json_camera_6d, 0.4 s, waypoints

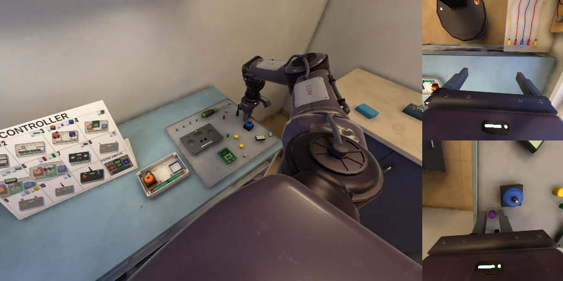R 191 -123 888, 0 62 78, -69 56 -45, 27. L -398 317 274, 0 62 78, -85 41 -33, 110. Base. Head -46 52. Camera 645, 0 -62 -79
{"right": {"position": [0.191, -0.123, 0.888], "rotation": [0.719, 0.545, -0.431, -0.695, 0.562, -0.449], "gripper": 0.027}, "left": {"position": [-0.398, 0.317, 0.274], "rotation": [0.527, 0.665, -0.528, -0.850, 0.412, -0.329], "gripper": 0.110}, "base": [0.000, 0.000, 0.000], "head": [-0.800, 0.900]}

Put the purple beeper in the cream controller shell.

{"right": {"position": [0.191, -0.123, 0.889], "rotation": [0.719, 0.548, -0.427, -0.695, 0.565, -0.445], "gripper": 0.002}, "left": {"position": [-0.398, 0.317, 0.274], "rotation": [0.527, 0.665, -0.528, -0.850, 0.412, -0.329], "gripper": 0.110}, "base": [0.000, 0.000, 0.000], "head": [-0.800, 0.900]}
